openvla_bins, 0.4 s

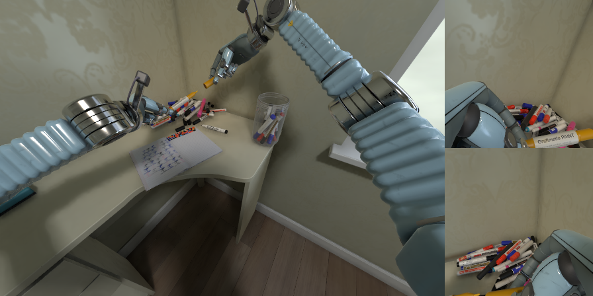R -28 -233 513, -46 87 19, -45 -41 79, 0, tips 18 68 127, 17 99 127, 7 68 66, -10 65 57, -22 63 51. L -175 -118 481, 65 10 76, 63 49 -60, 0, tips 19 -75 127, 17 -101 128, 7 -67 79, -9 -64 57, -22 -63 50. Camera 383, 0 -75 -66

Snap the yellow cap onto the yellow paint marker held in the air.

110 133 139 119 112 112 0 128 133 127 130 123 126 128 128 128 128 128 128 128 128 128 128 128 128 128 128 128 0 128 128 128 128 128 128 128 128 128 128 128 128 128 128 128
